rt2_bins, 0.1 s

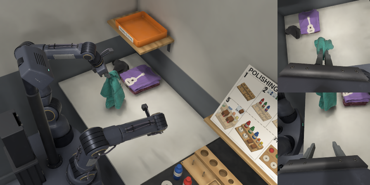R 385 -196 200, 0 57 -82, 100 0 0, 60. L 390 136 301, 43 0 -90, -23 -97 -11, 6. Base. Camera -161 -943 1404, 40 57 -72, 83 -55 3

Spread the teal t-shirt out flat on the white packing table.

0 128 128 128 128 128 128 117 131 126 139 125 120 130 238 128 128 128
